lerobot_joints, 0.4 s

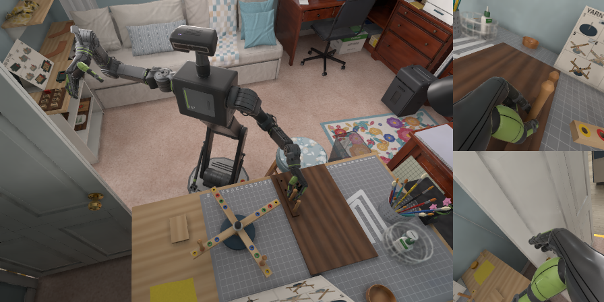R joints 81 86 -20 112 -77 85 -89, 370 -337 1386, 41 77 -49, 84 -52 -13, 96, tips 15 -12 123, 21 106 124, 4 106 125, -13 107 122, -28 104 102. L joints -33 11 58 122 46 -46 55, 279 552 931, 80 -18 -58, -21 -98 0, 1, tips 15 -36 124, 16 -59 125, 6 -44 66, -10 -40 58, -22 -40 53. Torso joints 464. Base. Camera 854 493 1970, -54 -26 -80, -39 92 -3
{"right_j1.pos": 81.5, "right_j2.pos": 85.9, "right_j3.pos": -19.9, "right_j4.pos": 112.1, "right_j5.pos": -77.1, "right_j6.pos": 85.3, "right_j7.pos": -89.2, "right_grip.pos": 100, "right_thumb_x.pos": 14.9, "right_thumb_y.pos": -12.0, "right_thumb_z.pos": 123.1, "right_index_x.pos": 21.1, "right_index_y.pos": 105.6, "right_index_z.pos": 124.2, "right_middle_x.pos": 3.9, "right_middle_y.pos": 106.3, "right_middle_z.pos": 125.3, "right_ring_x.pos": -12.5, "right_ring_y.pos": 106.7, "right_ring_z.pos": 121.6, "right_little_x.pos": -28.1, "right_little_y.pos": 104.4, "right_little_z.pos": 102.2, "left_j1.pos": -32.7, "left_j2.pos": 11.1, "left_j3.pos": 58.1, "left_j4.pos": 121.6, "left_j5.pos": 46.5, "left_j6.pos": -46.3, "left_j7.pos": 54.7, "left_grip.pos": 1, "left_thumb_x.pos": 15.1, "left_thumb_y.pos": -35.7, "left_thumb_z.pos": 123.9, "left_index_x.pos": 15.6, "left_index_y.pos": -59.4, "left_index_z.pos": 125.4, "left_middle_x.pos": 6.1, "left_middle_y.pos": -44.0, "left_middle_z.pos": 66.3, "left_ring_x.pos": -10.0, "left_ring_y.pos": -40.4, "left_ring_z.pos": 58.2, "left_little_x.pos": -21.6, "left_little_y.pos": -40.3, "left_little_z.pos": 52.8, "t1.pos": 464.1, "forward.pos": 0.0, "left.pos": 0.0, "turn_left.pos": 0.0}

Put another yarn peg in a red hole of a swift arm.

{"right_j1.pos": 81.5, "right_j2.pos": 85.8, "right_j3.pos": -19.9, "right_j4.pos": 112.1, "right_j5.pos": -77.1, "right_j6.pos": 85.3, "right_j7.pos": -89.2, "right_grip.pos": 100, "right_thumb_x.pos": 14.9, "right_thumb_y.pos": -12.0, "right_thumb_z.pos": 123.1, "right_index_x.pos": 21.1, "right_index_y.pos": 105.6, "right_index_z.pos": 124.3, "right_middle_x.pos": 3.9, "right_middle_y.pos": 106.3, "right_middle_z.pos": 125.3, "right_ring_x.pos": -12.6, "right_ring_y.pos": 106.7, "right_ring_z.pos": 121.6, "right_little_x.pos": -28.2, "right_little_y.pos": 104.3, "right_little_z.pos": 102.2, "left_j1.pos": -33.2, "left_j2.pos": 16.0, "left_j3.pos": 60.6, "left_j4.pos": 126.4, "left_j5.pos": 48.7, "left_j6.pos": -53.1, "left_j7.pos": 58.2, "left_grip.pos": 1, "left_thumb_x.pos": 17.0, "left_thumb_y.pos": -48.8, "left_thumb_z.pos": 119.8, "left_index_x.pos": 17.7, "left_index_y.pos": -46.2, "left_index_z.pos": 120.9, "left_middle_x.pos": 6.1, "left_middle_y.pos": -44.5, "left_middle_z.pos": 63.6, "left_ring_x.pos": -10.0, "left_ring_y.pos": -41.0, "left_ring_z.pos": 57.0, "left_little_x.pos": -21.5, "left_little_y.pos": -41.0, "left_little_z.pos": 51.2, "t1.pos": 464.1, "forward.pos": 0.0, "left.pos": 0.1, "turn_left.pos": 0.0}
